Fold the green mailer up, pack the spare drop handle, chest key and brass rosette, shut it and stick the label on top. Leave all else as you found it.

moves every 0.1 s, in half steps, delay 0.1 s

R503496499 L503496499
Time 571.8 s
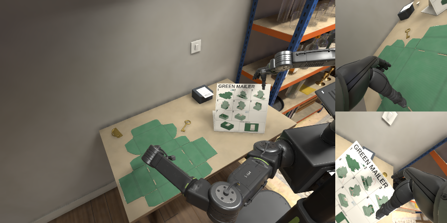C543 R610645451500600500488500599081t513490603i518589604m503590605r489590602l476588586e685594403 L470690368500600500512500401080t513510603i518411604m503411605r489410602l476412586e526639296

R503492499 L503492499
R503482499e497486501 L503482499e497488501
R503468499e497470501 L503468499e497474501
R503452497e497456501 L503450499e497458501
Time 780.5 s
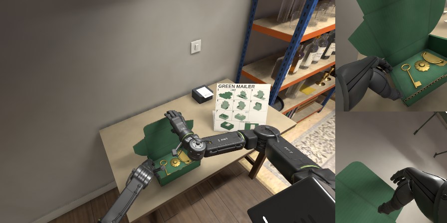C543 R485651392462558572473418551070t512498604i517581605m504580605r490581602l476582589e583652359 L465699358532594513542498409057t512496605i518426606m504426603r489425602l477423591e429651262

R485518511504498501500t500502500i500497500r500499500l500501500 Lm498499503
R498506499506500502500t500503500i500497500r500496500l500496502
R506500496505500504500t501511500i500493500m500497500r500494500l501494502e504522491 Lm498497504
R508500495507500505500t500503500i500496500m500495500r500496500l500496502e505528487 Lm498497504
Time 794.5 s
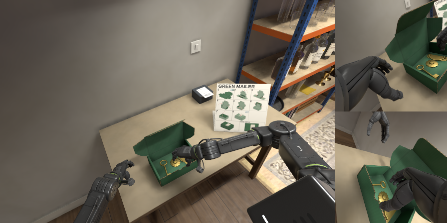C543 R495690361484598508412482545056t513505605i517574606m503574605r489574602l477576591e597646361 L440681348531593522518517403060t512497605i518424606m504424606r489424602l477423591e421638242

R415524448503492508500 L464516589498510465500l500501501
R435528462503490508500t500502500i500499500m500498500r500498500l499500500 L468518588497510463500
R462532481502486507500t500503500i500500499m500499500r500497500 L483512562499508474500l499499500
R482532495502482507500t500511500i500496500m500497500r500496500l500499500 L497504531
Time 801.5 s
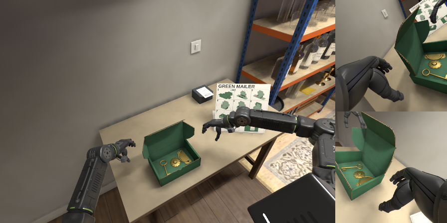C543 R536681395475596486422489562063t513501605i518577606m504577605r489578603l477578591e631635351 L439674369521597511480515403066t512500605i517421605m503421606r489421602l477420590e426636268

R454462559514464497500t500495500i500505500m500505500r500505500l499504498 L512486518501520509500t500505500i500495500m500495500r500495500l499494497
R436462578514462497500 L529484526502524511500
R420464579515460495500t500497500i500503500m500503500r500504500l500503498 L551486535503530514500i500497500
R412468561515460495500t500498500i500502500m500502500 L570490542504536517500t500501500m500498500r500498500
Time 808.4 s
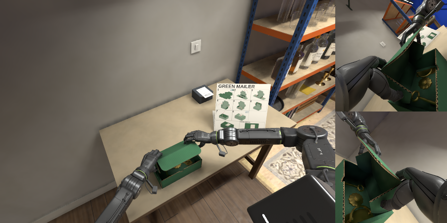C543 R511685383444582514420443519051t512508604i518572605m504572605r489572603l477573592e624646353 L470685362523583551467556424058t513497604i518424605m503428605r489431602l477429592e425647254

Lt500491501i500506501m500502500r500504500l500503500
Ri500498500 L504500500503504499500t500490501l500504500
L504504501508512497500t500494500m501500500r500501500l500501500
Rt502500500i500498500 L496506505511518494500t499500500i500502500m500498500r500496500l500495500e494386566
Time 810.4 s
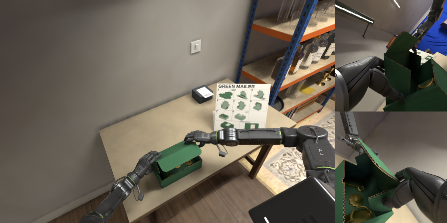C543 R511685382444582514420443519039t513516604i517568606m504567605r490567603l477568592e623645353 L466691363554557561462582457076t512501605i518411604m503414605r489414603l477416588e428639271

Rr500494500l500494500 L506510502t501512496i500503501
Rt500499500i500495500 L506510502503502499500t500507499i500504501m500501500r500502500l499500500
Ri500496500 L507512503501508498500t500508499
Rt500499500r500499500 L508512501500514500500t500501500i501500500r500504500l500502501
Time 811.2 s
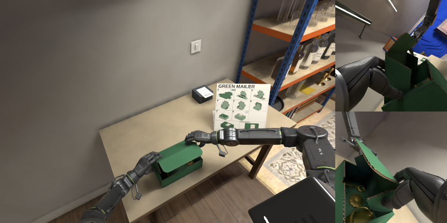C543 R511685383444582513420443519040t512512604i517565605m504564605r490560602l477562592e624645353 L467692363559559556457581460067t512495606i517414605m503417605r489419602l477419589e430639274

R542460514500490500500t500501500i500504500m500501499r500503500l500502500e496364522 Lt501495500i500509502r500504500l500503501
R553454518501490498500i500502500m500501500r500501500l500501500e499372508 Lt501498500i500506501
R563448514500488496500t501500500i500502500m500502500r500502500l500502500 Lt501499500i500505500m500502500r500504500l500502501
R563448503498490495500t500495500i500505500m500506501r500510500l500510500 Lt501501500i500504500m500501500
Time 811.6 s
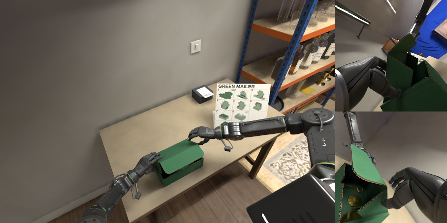C543 R517680385443582511420442514042t512512604i517568605m504565604r490562602l477563592e624625356 L467693363560559554456581461060t512492605i517417606m503420605r489422602l477424591e431639275

R549458484497498492500t500493500i500506500m500508501r500511500l500512500e530450477 Lt501502499i501503500
R532468467497506492500t500497500i500501500m500504501r500507500l500506500e540492475 Lm500499500
R517474455498512493500l500501500 Lt501502500i501502500l500499500
R512476451498514493500t500504500i500495500m500496500r500497500l500496500 Lt501503500
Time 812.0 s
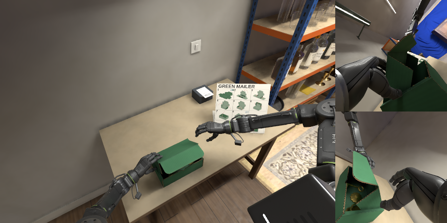C543 R526673383446584508417445513053t512507605i517573605m504571605r489571602l477574592e629614352 L468693364560559554456581461061t512493604i517417605m503421605r489424602l477424591e431639275

R511478449498514493500t500505500i500499500m500499500
R511480449498512493500t501513499i500495500m500497499r500495500l499495500
R511480449498512493500t500503500m500496500l499498500
R506482451499514491500t500503500i500495500m500495500r500495500l500496500 Lt501503500i501501501
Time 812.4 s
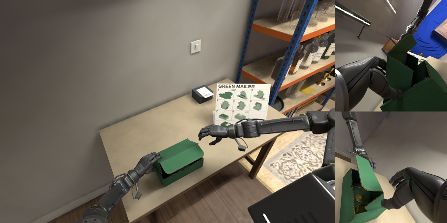C543 R528669375450586512417449521044t513513604i517569605m504569605r490568602l477569592e637619347 L468693364560558554457581461062t512494604i517417605m503421605r489424602l477424591e431639275

R497484452497514490500i500495500m500495500l500496500
R481488454497516492500t500503500i500495500m500495500r500495500l500496500
R464492454497516492500t500504500i500495500m500495500r500496500l500496500
R451496455495518492500t500508499i500496500m500498500r500495500l500495500
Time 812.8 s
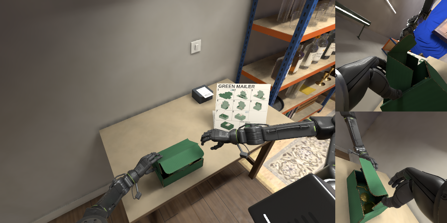C543 R528667367457589515416454529034t513516604i517563605m504563605r490563602l477565592e639623346 L468693364560558554457581461062t512494604i517417605m503421605r489424602l477424591e431639275

R444498455495518492500t500501500i501498500m500499500r500498500l500499500
R443500454495518490500t500503500i501495500m500495500r500494500l500496500e415502555
R441502452495518490500t500502500i500495500m500495500l500495500e406500554
R443502448495518490500t500504500i500495500m500495500r500494500e397500550
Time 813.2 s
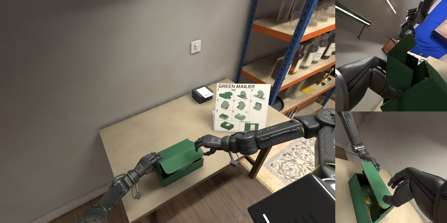C543 R519668359463592516418460540026t513520604i518558605m504560605r490558603l477561592e628624354 L468693364560558554457581461062t512493604i517417605m503421605r489424602l477424591e431639275

R445502447495518490500t500504500i500495500m500495500r500496500l500495500
R448502446495516490500t500503500i500495500m500495500r500495500l500495500
R449502444495516490500t500503500i500495500m500495500l500494500
R449504442495518490500t500504500i500494500m500495500r500494500l500494500e376496523
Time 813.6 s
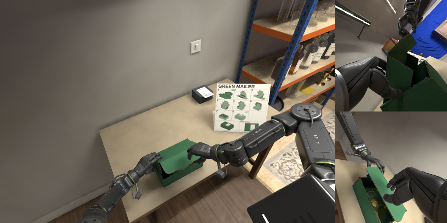C543 R508669350472594517420467551014t513525604i518551606m504552605r490551603l477554592e605624363 L468693364560558554457581461062t512493604i517417605m503421605r489424602l477424591e431639275

R451504438494518489500i500494500m500495500r500494500l500494500e367476511
R459504446495514492500t500504500i500494500m500495500r500494500l500494500e385464503
R477500465498508495500t500504500i500495500m500495500r500495499l500495500
Rt500504500m500495500
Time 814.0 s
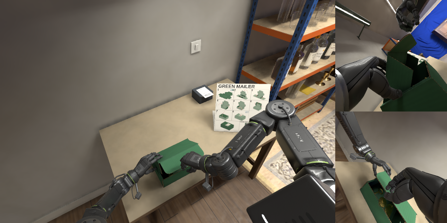C543 R501670341479596516424473559005t513528604i518545606m504547605r489545603l477547592e588621365 L468693363560558554457581461062t512493605i517417605m503421605r489424602l477424591e431639275

Rt500504500
R503498499t500504500
Rt500505500
Rt500503499i500498499m500499499 L504498500499496502500t501504500
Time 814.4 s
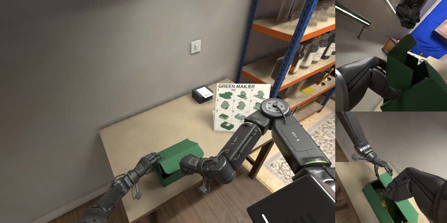C543 R499670339480597516424474560000t513532605i518542606m504542605r489542602l477544592e585619365 L468693363560558554457581461062t512493604i517417605m503421605r489424602l477424591e431639275

Rt501513495i499492497m500496498 L509492505496492505500t501506500m500499500r500498500l500497499
Rt500506497i499496498m500498499 L512486509493488508500t501507500i500504500m501500500r500497500l500496499
Rt501504499i500498500m500499500 L515480510490486509500m501500500r500496500l500496498
L513484509t500507500i500501500m500498500r500495500l500496498
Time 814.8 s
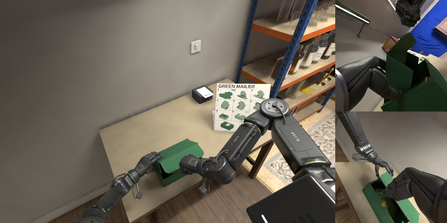C543 R499670339480597516424474560000t512535604i518541605m504541605r489542602l477544592e584619365 L468692364557561555456579458065t512497605i517418605m503420605r489423602l477422591e430638274

L511494504500498500500t501505500
L506504500507508494500t500505500i501497500m499496500r500495500l499495498
Ri499497499 L503512497509512493500i501497500m500497500l499495498
L503516497509512493500t500505499
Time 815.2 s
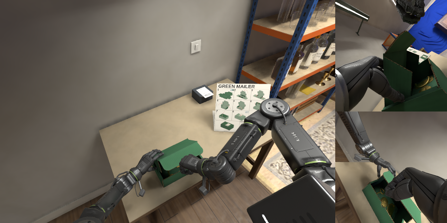C543 R499670339480597516424474560000t512534604i518542605m504541605r489542602l477544592e585619365 L470691366555562556457578455072t513502605i517418605m503418605r489418603l477420590e429637274

hold
Lt500509498
L507510503501502498500t500513498
Lt500514497i501503501
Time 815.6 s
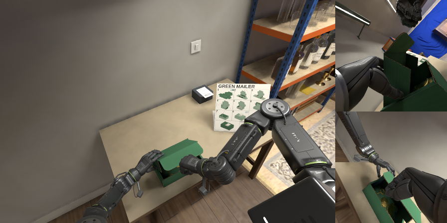C543 R499670339480597516424474560000t512534604i518542606m504541605r489542602l477544592e584619365 L469691365559559555457581460069t513497606i517414605m504416605r489415603l477417588e431639276

L508510501t500516496
Lt500518495i501503501
R493504506498502499500e488498498 Lt500519495i501503501
R472524517496506494500e468498499 Lt500520495i501504501
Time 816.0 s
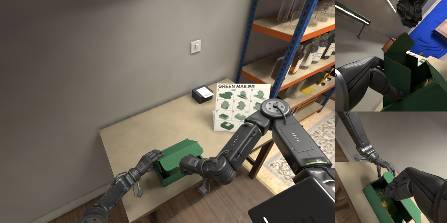C543 R499670339480597516424474560000t512534604i518542606m504541605r489542602l477544592e585619365 L469691365560559554457581460070t513498606i517414605m504416605r489415603l477417588e431639276

R456540526492508493500 Lt500521494
R461548530496506494500 Lt500522494
R475546527500504500500 Lt500523493
R490544520503502503500 Lt500524492
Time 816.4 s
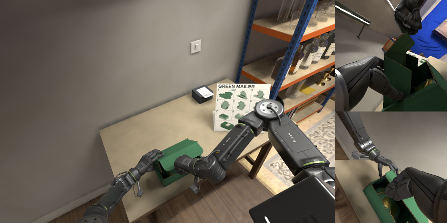C543 R493676342484598514426479564000t512534604i518542606m504541605r489542602l477544592e579620364 L469691365560559554457581460070t513499606i518416605m504416605r489415603l477417588e431639276

R495546518505500508500 Lt500525492
R495548519510500512500 Lt500526491
R491546522514500518500e504544500 Lt501526491i502502500
R491540524519500522500e501546496 Lt501527490
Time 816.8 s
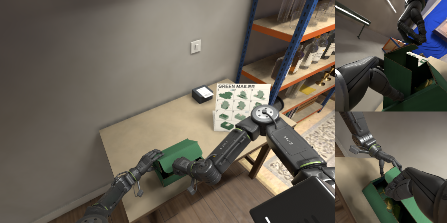C543 R492684345480596517427474563000t512534604i518542606m504540605r490540601l477544592e579627364 L470691365560559555457581460071t512500605i517417606m504416605r489415603l477417588e431639276

R490532522522498526500i500497499e506550496
R487516517523496528500e508550495 Lt501528489
R485500511525492531500e508542495 Lt501528489i501500500
R480486503523490530500 Lt502529489
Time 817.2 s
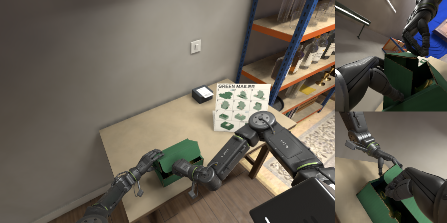C543 R489690349467590529432456558000t513534604i518542606m504540605r490539600l477544592e579634364 L470691365560559555457581460071t512501605i518418605m504416605r489415603l477416588e431639276

R481480499520488527500m500501500r499504502
R485484499514492518500t500501499i500501499m500503500r499506502l500502500 Li501501501
R496492500509494510500t500499500i500503500m500506501r499508502l500503500
R500498500504496506500t500494500i500509501m500507501r499511503l499510500 Li502504502
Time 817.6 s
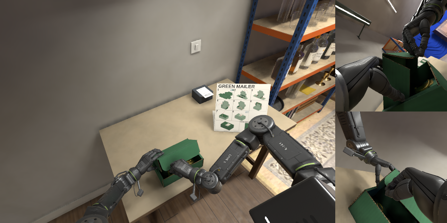C543 R486688350452579537437439548000t513534604i518542606m504540604r490537599l477543592e580639363 L470690366560558555457581460074t513502605i517414604m504416605r489415603l477416588e431639276

R500500500502496505500t500496500i500505500m500509502r499512504l499507501
R500500500502496505500t500492500i499508500m500510501r499520504l499510500 Lt501527489i503506502
R500498500t500497500i499502499m499511502r499514504l499506500e512518496
R499498502505496504500t500493500i500507500m499514501r499524504l499511500e517522496 Li503507501
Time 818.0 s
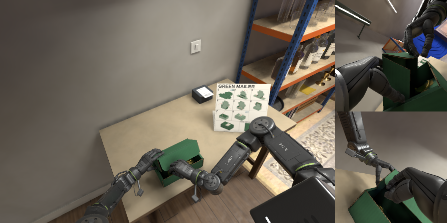C543 R487689349448577537438436546005t512529604i518549605m504545604r490540599l478549591e582641363 L470690366560558554457581460076t513504605i517413605m504416605r489415603l477417588e431639276

R499498502t500497500i500503500m499513502r500518504l499509500 Li503507501
R501498503505496504500t500493500i500507500m500518501r500524503l500513500 Li503508501
R499496502m500516501r500522503l500512500
R497494501503498503500m500515502r500523502 Li503509502
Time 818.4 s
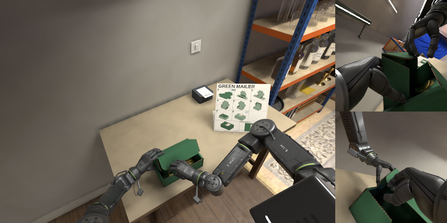C543 R488690349446575538439434544019t512524604i518555605m503555604r490550600l477558591e584644362 L470690366561558554458581460077t514504605i517413604m504416605r489415603l477417588e431639277

Rm500513502r499523502 Lt499525489i503510503
R494490504r499523501l500504500 Li504511503
Rm500510502r499523502l498503500 Lt498525489i504512503
Rm500509503r499523502l498501500 Li504512503
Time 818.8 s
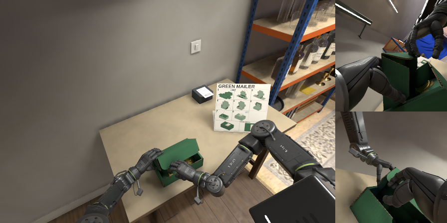C543 R488690349445575538439433544028t512520604i517559605m503561604r490556600l478567591e585645362 L469690366561558554459582460078t514505605i516413604m504416605r489415603l477416588e431639277

Rr498523502l498500500 Lt498524490i504513503
R494484504498498493500m500508503r498524502 Lt497523490
R495482502492498486500m500507502r498523502l498499500 Lt497522491i505514504
R495478502488498480500m500506502r498524502l498498500 Lt497521491
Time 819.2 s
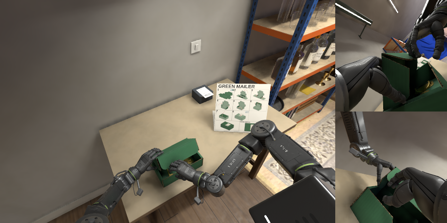C543 R488691349446575537439434544028t512520604i517559605m503562605r490557600l477567591e585644362 L469690366561558554459582460078t514505605i516413604m504416605r489415603l477417588e431639277

R495478502487498478500l498497501 Li505515503
R494476504488496476500m500505502r499525502l498497501
R494478504488496476500m500504501r499526501l499496501 Lt497519492i505515503
R495478502486498475500m500503501l499494501 Li505515503
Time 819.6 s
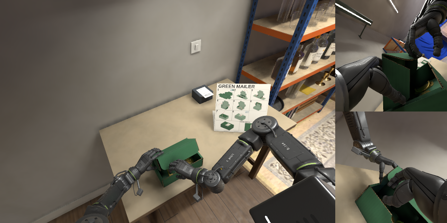C543 R489690348456585530431447549029t512520604i517559605m503563606r489557602l477566591e584639363 L469690366561558554459582459078t514506604i517415605m504416605r489415603l477416588e431639277

R495478502485498477500m500501500r499526500l499494500 Lt497518492
R495478502491498484500r499527500 Lt497518493i505516503
Rm499500500l501500500 Lt496517493
Rm499499500 Li504517503
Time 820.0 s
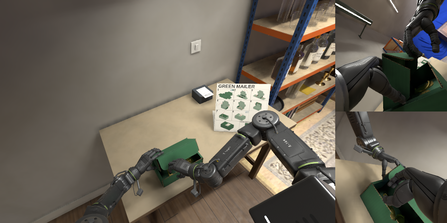C543 R489689348468592521424462553029t512520604i517559605m504563606r490557602l476559592e582633364 L469690366561558554459582459078t514506605i517414605m504416605r489415603l477416588e431639276

R494484504503498499500m499498500r499528499l501502500 Lt496516493
Rm500498500 Li504518502
Rm500498500 Lt496515494
Rm500498499r498529499 Lt496514494
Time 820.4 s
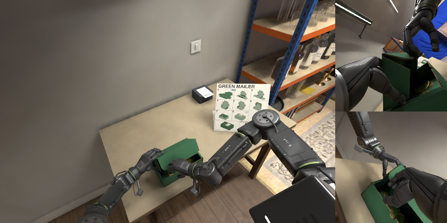C543 R489689347470593520424464554028t512519604i517559605m503561606r490557602l477561592e582632364 L469690366561558554459582459077t513505605i517415605m504416605r489415603l477416588e431639276

Rm500498499 Lt496513494
R496494500r498529499 Lt496511495i505519503
R498502499 Lt495510496
R501508496e498508499 Lt495511496i505520503
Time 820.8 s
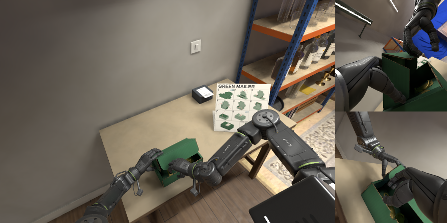C543 R489689347470593520424464554027t512519604i517559605m503559605r490558602l477561592e582632364 L469690366561558554459581459077t514505604i517414605m504416605r489415603l477416588e431639276

R504510495e496506499 Lt497512496
R506506496503488499500e508496501 Lt495512496i504520503
R507502498500476496500r500521499 Lt497512496
R508496501498466493500 Lt495512495i503520502
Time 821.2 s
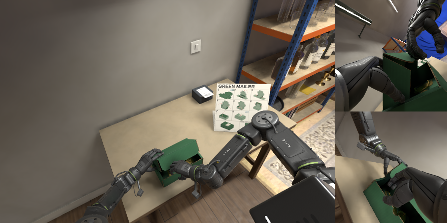C543 R491692346469593520423463552027t512520604i517559605m503559605r488567603l477561592e582633364 L470690366560558554458581459075t513503604i519416605m504416605r489415603l477416588e431639276

R509494504497460490500r500517499
R508486507497462492500r500515499 Lt494512496
R505482510497468492500r500513499 Lt494512496i502518502
R498476512500478496500r500511499 Lt496512496
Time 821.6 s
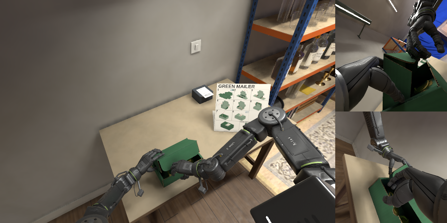C543 R493692346471595512412469536027t512520604i517559605m503559605r489569603l477561592e588628365 L470690366560559555458581459074t512503604i519417606m504416605r489415603l477416588e431639276

R493472512501488498500r499509500
R492474510r499508500 Lt499513496i502518502
Rr498508500 Lt496512496
R495484507r498508500 Lt496512496
